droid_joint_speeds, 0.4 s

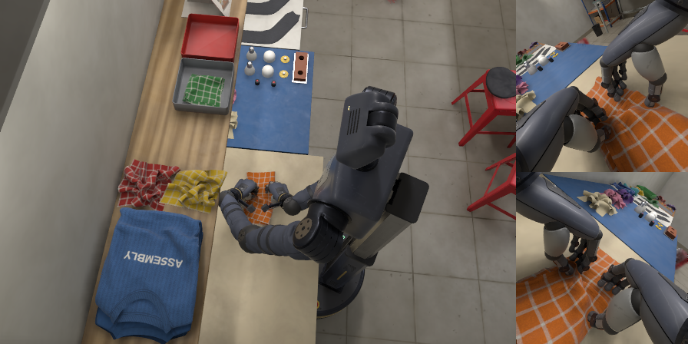R joints -10 -1 -48 72 -54 -71 122, 308 -47 17, 19 8 -98, 64 -77 6, 44, tips 15 18 124, 21 77 126, 4 77 125, -13 77 121, -28 79 109. L joints 33 6 -75 37 105 -47 -91, 378 -26 16, -19 -11 -98, 6 99 -12, 2, tips 16 -40 122, 21 -57 124, 4 -58 124, -12 -55 121, -28 -59 109. Torso joints 931. Base. Camera 97 559 1784, 16 -36 -92, -90 -44 1

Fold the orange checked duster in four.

[0.00, 0.00, 0.00, 0.00, 0.00, 0.00, 0.00, 0.52, 0.000, -0.002, -0.001, 0.000, 0.000, 0.000, 0.000, 0.000, 0.000, 0.000, 0.000, 0.000, 0.000, 0.000, 0.000, 0.01, 0.02, -0.05, 0.05, -0.06, 0.02, 0.12, 0.70, -0.002, 0.027, 0.000, -0.002, -0.009, 0.001, 0.003, -0.020, 0.000, -0.001, -0.033, -0.002, 0.000, -0.020, 0.000, 0.000, 0.000, 0.000, 0.000]
